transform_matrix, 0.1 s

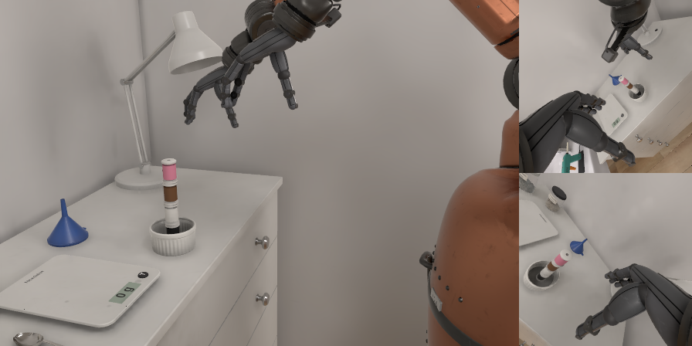R 628 -122 1040, 3 -5 -100, 100 0 3, 81, tips 13 -10 103, 18 87 105, 3 90 105, -11 90 102. L 475 38 1109, 0 0 -100, -100 0 0, 81, tips 13 10 103, 18 -89 104, 3 -89 105, -11 -90 102. Camera 264 737 1230, 28 -91 -31, -96 -29 -1
right matrix: 0.002 0.999 0.035 0.628 0.999 0.000 -0.051 -0.122 -0.051 0.035 -0.998 1.040; gripper: 0.081; thumb: 0.013 -0.010 0.103; index: 0.018 0.087 0.105; middle: 0.003 0.090 0.105; ring: -0.011 0.090 0.102
left matrix: -0.002 -1.000 -0.001 0.475 -1.000 0.002 -0.002 0.038 0.002 0.001 -1.000 1.109; gripper: 0.081; thumb: 0.013 0.010 0.103; index: 0.018 -0.089 0.104; middle: 0.003 -0.089 0.105; ring: -0.011 -0.090 0.102

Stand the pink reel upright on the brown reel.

right matrix: 0.002 0.999 0.033 0.624 0.999 0.000 -0.051 -0.127 -0.051 0.033 -0.998 1.040; index: 0.018 0.090 0.105; middle: 0.003 0.089 0.105
